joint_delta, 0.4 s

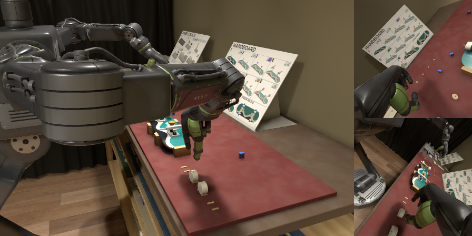R joints 110 74 -114 109 128 -65 -66, 381 -269 99, 0 1 -100, 0 100 1, 23, tips 15 21 125, 15 73 125, 6 43 74, -10 40 66, -21 39 60. L joints 107 76 -105 115 81 -55 23, 470 304 131, 0 0 -100, -94 34 0, 13, tips 18 -27 106, 18 -67 108, 6 -44 74, -10 -40 66, -21 -39 59. Torso joints 401. Base. Camera 136 -851 425, 31 88 -36, 94 -34 -1

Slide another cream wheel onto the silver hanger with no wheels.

R459540508419507446389499t500500500i500500500m500500500r500500500l500500500 L500499500499500500500501t500500500i500500500m500500500r500500500l500500500 B500500500
